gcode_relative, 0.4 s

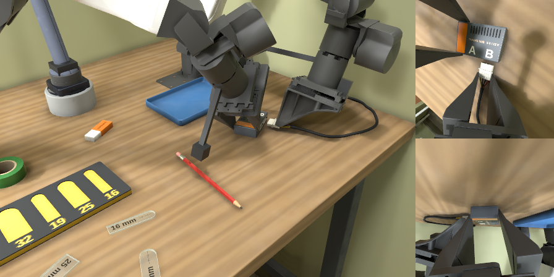R 346 180 821, -14 65 -75, -91 -38 -16, 45. L 377 250 817, -5 -40 -92, -36 86 -36, 21. Camera 765 -277 1205, -63 55 -55, 67 74 -3

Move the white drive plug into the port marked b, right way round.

T1 G91 G1 X0.0 Y0.0 Z0.0 A0.0 B0.0 C0.0 S35.3
T2 G91 G1 X-8.4 Y-0.7 Z1.2 A0.1 B-1.1 C0.0 S10.8
